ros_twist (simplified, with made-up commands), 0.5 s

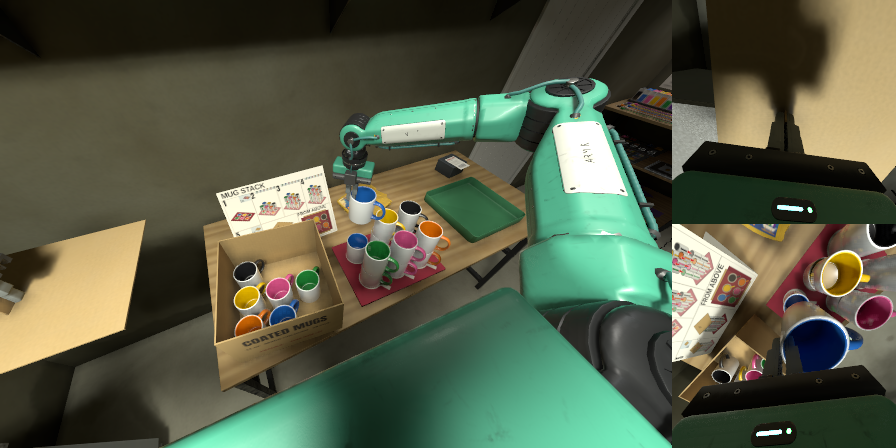R 611 -276 329, 1 0 -100, -62 -79 -1, 6. L 557 513 358, -1 0 -100, 2 -100 0, 2. Base. Head -22 48. Camera 130 -29 798, 62 -25 -75, -37 -93 0

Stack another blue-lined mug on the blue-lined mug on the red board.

right_twist: {linear: {x: -0.003, y: -0.009, z: -0.126}, angular: {x: 0.00, y: 0.01, z: -0.03}}
right_gripper: {position: 0.000}
left_twist: {linear: {x: 0.000, y: 0.000, z: 0.000}, angular: {x: 0.00, y: 0.00, z: 0.00}}
left_gripper: {position: 0.000}
cmd_vel: {linear: {x: 0.000, y: 0.000}, angular: {z: 0.000}}
head: {pan: 0.00, tilt: 0.00}
